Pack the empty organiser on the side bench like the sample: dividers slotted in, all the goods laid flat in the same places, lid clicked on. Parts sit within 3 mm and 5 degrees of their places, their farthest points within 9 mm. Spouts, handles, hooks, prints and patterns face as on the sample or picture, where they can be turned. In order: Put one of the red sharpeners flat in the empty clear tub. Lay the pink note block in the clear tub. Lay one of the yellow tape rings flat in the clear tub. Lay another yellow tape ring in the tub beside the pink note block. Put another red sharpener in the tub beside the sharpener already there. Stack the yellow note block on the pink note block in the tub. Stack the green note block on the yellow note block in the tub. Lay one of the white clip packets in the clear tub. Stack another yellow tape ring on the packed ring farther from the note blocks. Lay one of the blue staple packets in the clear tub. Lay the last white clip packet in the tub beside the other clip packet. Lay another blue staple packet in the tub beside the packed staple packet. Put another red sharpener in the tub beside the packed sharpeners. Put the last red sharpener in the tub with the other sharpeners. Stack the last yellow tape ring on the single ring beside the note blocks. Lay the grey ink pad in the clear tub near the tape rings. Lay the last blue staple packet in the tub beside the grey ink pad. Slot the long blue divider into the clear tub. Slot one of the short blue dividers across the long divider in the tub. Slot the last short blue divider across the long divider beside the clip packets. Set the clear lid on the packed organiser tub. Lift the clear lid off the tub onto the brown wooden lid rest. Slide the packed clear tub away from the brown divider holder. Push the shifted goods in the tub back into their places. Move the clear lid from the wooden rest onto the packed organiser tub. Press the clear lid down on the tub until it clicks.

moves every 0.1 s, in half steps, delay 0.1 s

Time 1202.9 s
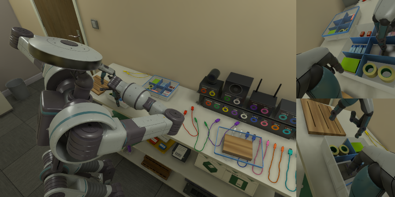C541 R434727511500600494496506600057t522506653i521612655m509554593e525687416 L409719563493600501401493485072t521505653i521379655m509446593e301603520

R500486500
R500474500
R499462502 Li501504501
R499456502i499500499
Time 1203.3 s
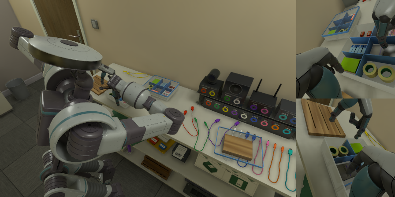C541 R434724510500600493496507600056t522506653i522610655m509554593e525686417 L409719563493600501401494485072t521505653i521379655m509446593e301603520

R499460502e504474514
R499468502
R499478502i500501500
R501488502
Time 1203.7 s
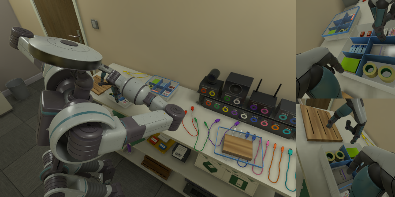C541 R434716511500600493496507600056t522506653i521610654m509554593e526681420 L409719563493600501401494485072t521505653i521379655m509446593e301603520

R502494501
hold
hold
R501502502
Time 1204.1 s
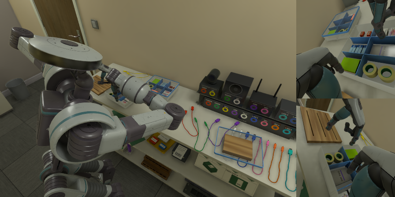C541 R434714511500600493496507600056t522506653i521611654m509554593e526680420 L409719563493600501401494485072t521505653i521379655m509446593e301603520

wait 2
R500502506
R502502513
R503500524
R504500535
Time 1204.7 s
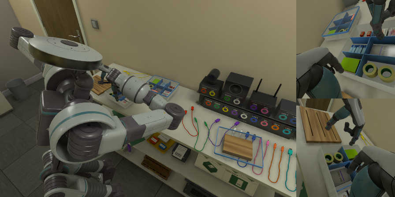C541 R434714512501600493496507600056t522506653i521611654m509554593e525680421 L409719563493600501401493485072t521505653i521379655m509446593e301603520

R504500547502498501500
R506500554
R508500555
R506502554502498501500e487488521
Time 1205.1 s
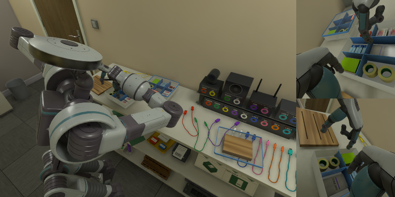C541 R435714521500600493495507600056t522506653i521611654m509554593e523679424 L409719563493600501401493485072t521505653i521379655m509446593e301603520

R506502556504498501500
R508502557504498499500
R508502555
R507502552
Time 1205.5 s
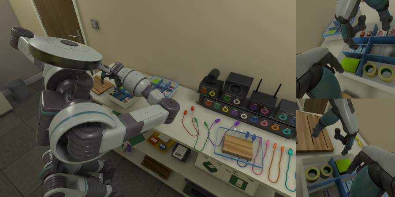C541 R436714533500600494493506600056t522506653i521611654m509554593e519677429 L409719563493600501401493485072t521505653i521379655m509446593e301603520

R504508541502498501500
R502518528
R504526514
R503528505
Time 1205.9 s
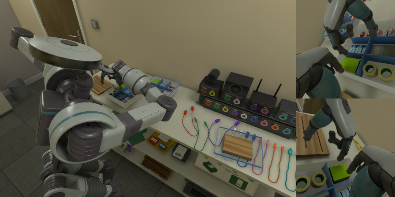C541 R438716542500600495492505600056t522506653i521611654m509554593e516677433 L409719563493600501401494485072t521505653i522379655m509446593e301603520

R500522500
R500514500 Li500503500
hold
hold
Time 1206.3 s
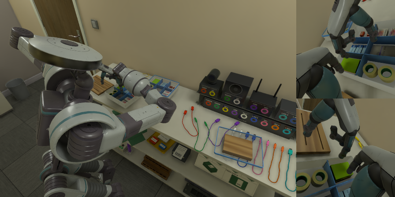C541 R438720542500600495492505600056t522506653i521611654m509554593e515680432 L409719563493600501401494485072t521505653i521379655m509446593e301603520

hold
R499508502 Li501504501
R499516502e501502498
R499518502e501502498
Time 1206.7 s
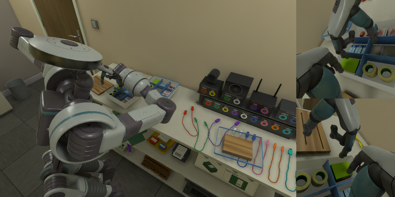C541 R438721542500600496492504600056t522506653i521611654m509554593e515680432 L409719563493600501401493485072t521505653i521379654m509446593e301603520

R501514502
R500512500
R500508500
Li501504502
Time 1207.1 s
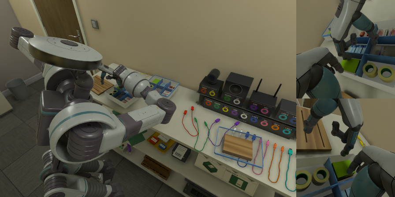C541 R438724542500600496492504600056t522506653i521611654m509554593e515681432 L409719563493600501401493485072t521505653i521379654m509446593e301603520

hold
hold
Ri500499501
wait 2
R502504501
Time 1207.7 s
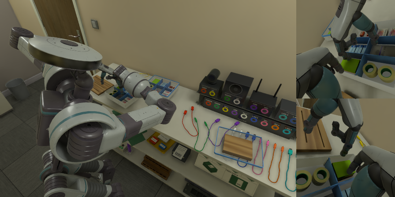C541 R438724542500600496492504600056t522506653i521611655m509554593e515681431 L409719563493600501401493485072t521505653i521380655m509446593e301603520

Li501503500
R504506499
Ri501499500
R504506499
hold
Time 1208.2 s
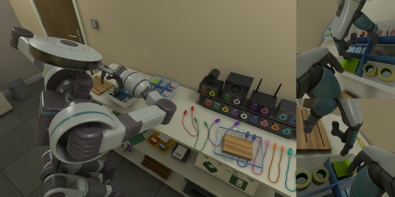C541 R438724542500600497492503600056t522506653i522611655m509554593e515681431 L409719563493600501401493485072t521505653i521379654m509446593e301603520

Li501504501
hold
Ri499498499
R502504501
R502502501
R502498501i500498500
R499490502 Li501504501
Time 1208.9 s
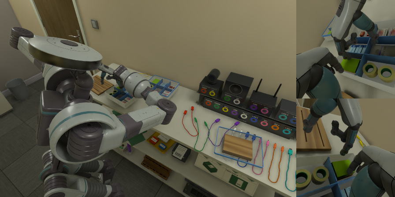C541 R438724542500600496492504600056t522506653i521611654m509554593e516681431 L409719563493600501401493485072t521505653i521379654m509446593e301603520

R499486502i500500501
R499488502
R500492500i500501500
hold
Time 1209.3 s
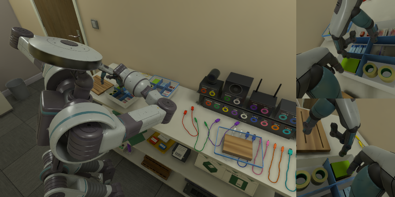C541 R438722542500600496492504600056t522506653i521610655m509554593e516680431 L409719563493600501401494485072t521505653i521379654m509446593e301603520

R501498502
R501500502
hold
hold
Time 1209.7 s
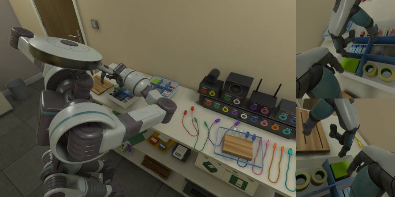C541 R438721542500600496492504600056t522506653i521610654m509554593e516679432 L409719563493600501401494485072t521505653i521379654m509446593e301603520

R499502502
R499504502
R499506502
R499508502
R498512501
R498514501 Li500504501
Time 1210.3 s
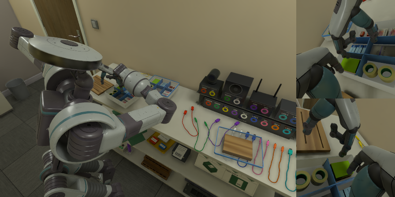C541 R438722542500600496492504600056t522506653i521610654m509554593e516680432 L409719563493600501401494485072t521505653i521379654m509446593e301603520

R497512503
R499510504
R499508502
hold
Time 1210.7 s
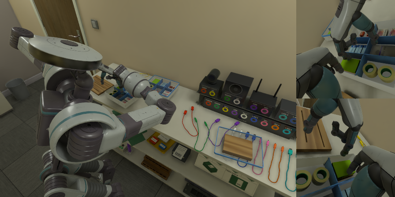C541 R438724542500600496492504600056t522506653i521610654m509554593e515681431 L409719563493600501401493485072t521505653i521379655m509446593e301603520

hold
Ri500500501 Li501504501
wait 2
Ri501501500
R502508501
R504508499
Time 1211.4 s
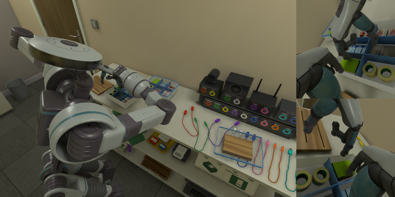C541 R438724542500600497492503600056t522506653i521610655m509554593e515682431 L409719563493600501401493485072t521505653i521379655m509446593e302603520

R504508499498500499500
R504506499
R505506497 Li502505501
R506506500
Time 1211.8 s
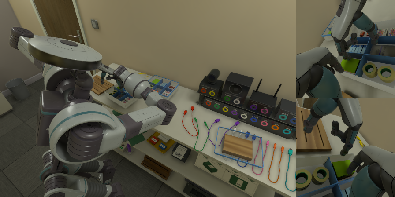C541 R438724542500600497492503600056t522506653i522611655m509554593e515682430 L409719563493600501401493485072t521505653i521379655m509446593e302603520

Ri499499500
R504506501
Ri499498500
Ri499498500
R502506501
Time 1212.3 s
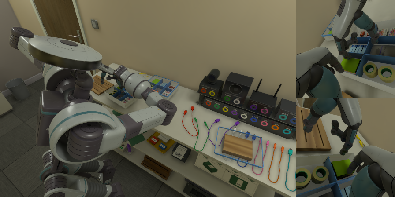C541 R439724542500600497492503600057t522506653i521612655m509554593e516682430 L409719563493600501401494485072t521505653i522379655m509446593e302603520

hold
Ri500498500
hold
R502504501
R502500501i500497500
R502494501 Li500504501
R499486502e502484507
R498482501i500501500
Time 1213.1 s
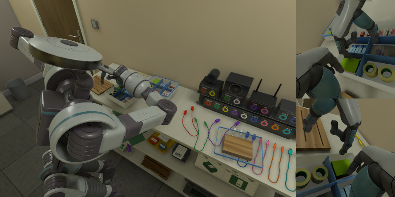C541 R439723541500600496492504600055t522506653i521609654m509554593e516681430 L409719563493600501401494485072t521505653i522380655m509446593e301603520

R499484502
R502490501i500502500
R501494502
hold
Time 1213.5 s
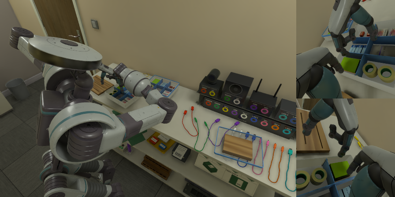C541 R439720541500600496492504600056t522506653i521610654m509554593e516679431 L409719563493600501401494485072t521505653i521379655m509446593e301603520

R499500502
R500500500
hold
R501502502
R496510505
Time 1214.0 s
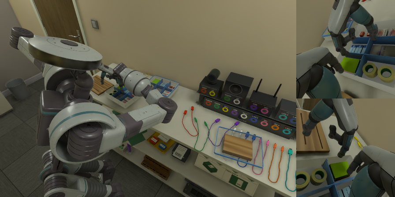C541 R439720541500600496492504600056t522506653i521611654m509554593e516679431 L409719563493600501401494485072t521505653i521379655m509446593e301603520

R491518508 Li501504501
R494520506
R496516505
R499514502
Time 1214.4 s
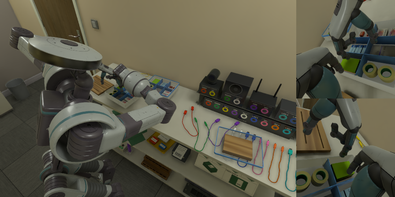C541 R438723542500600496492504600056t522506653i521611654m509554593e515680432 L409719563493600501401494485072t521505653i521379655m509446593e301603520

R500512500
hold
R499508502
hold
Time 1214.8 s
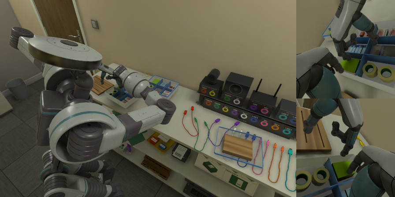C541 R438724542500600497492503600056t522506653i521611654m509554593e515681431 L409719563493600501401493485072t521505653i521379655m509446593e301603520

hold
R502506501
Ri501500500
R502506501i501500501
R502506499
R504506499i501500501
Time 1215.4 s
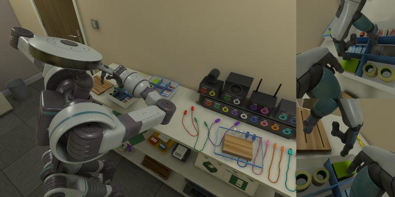C541 R438724542500600497492503600056t522506653i521611655m509554593e515681431 L409719563493600501401493485072t521505653i521379655m509446593e301603520

R505506497
R507506498
R507508498
Ri500498499 Li501504501
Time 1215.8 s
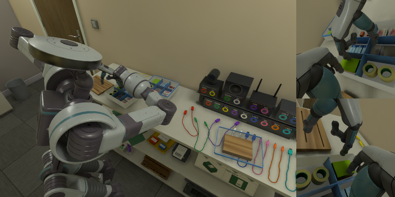C541 R438724542500600497492503600057t522506653i522612655m509554593e516682430 L409719563493600501401493485072t521505653i521379655m509446593e301603520

R504506499 Li502504501
R502506499i500497499
Ri499497500
hold
R502502501i499497501
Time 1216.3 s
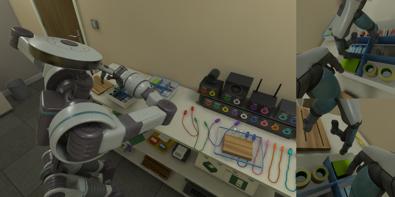C541 R439724542500600497492503600056t522506653i522611654m509554593e516682430 L409719563493600501401494485072t521505653i522379655m509446593e301603520

R502498501 Li501504501
R502484501
R499468502e505478510
R498458501i500501500e505472510
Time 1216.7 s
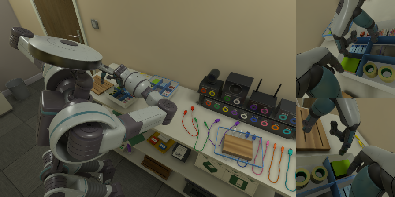C541 R439722541500600496492504600055t522506653i521609655m509554593e516681430 L409719564493600501401494485072t521505653i522380655m509446593e301603520

R499460502i500502500e505474510
R501468502e506472508
R500484500e509472505 Li500504501
R501490502e508478502
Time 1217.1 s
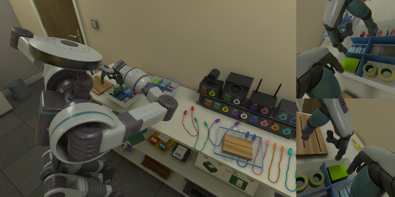C541 R439714541500600496492504600056t522506653i521610655m509554593e517675432 L409719563493600501401494485072t521505653i522379655m509446593e301603520

hold
hold
hold
R499502496 Li501503501
R498502487
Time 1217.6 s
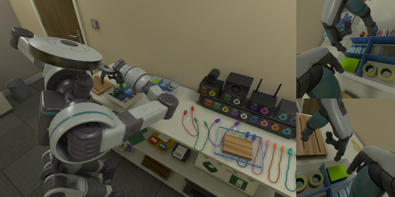C541 R439713541500600496492504600056t522506653i521610655m509554593e518673433 L409719563493600501401494485072t521505653i521380655m509446593e301603520

R495502475
R492502464498502499500
R491502453
R491502447498502501500
